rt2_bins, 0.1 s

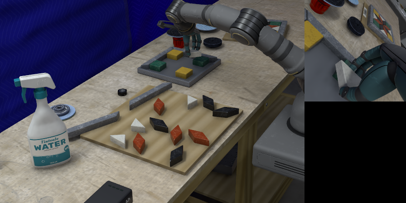R 552 -120 75, -1 -1 -100, -6 -100 1, 27, tips 13 20 104, 20 59 105, 5 59 105. Base. Camera -266 1331 802, 50 -72 -49, -83 -55 -4

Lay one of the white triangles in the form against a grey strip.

0 136 121 125 128 128 128 216 128 128 128 128 128 128 128 128 128 128 128 128
